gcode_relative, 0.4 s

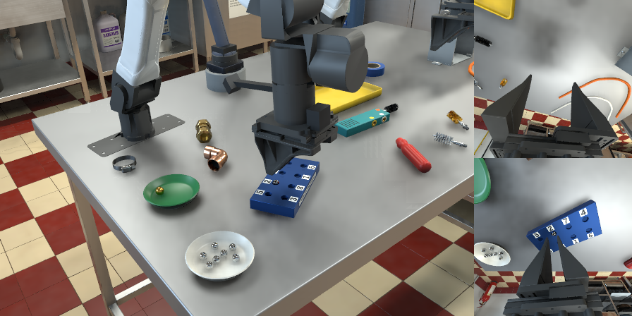R 406 -266 50, 6 0 -100, -10 100 -1, 16. L 395 294 111, 2 -2 -100, -6 100 -2, 75. Camera 810 -697 413, -65 57 -51, 68 73 -5

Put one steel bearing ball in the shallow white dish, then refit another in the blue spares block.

T1 G91 G1 X-29.3 Y-2.8 Z55.2 A0.2 B-1.8 C0.0 S75.0
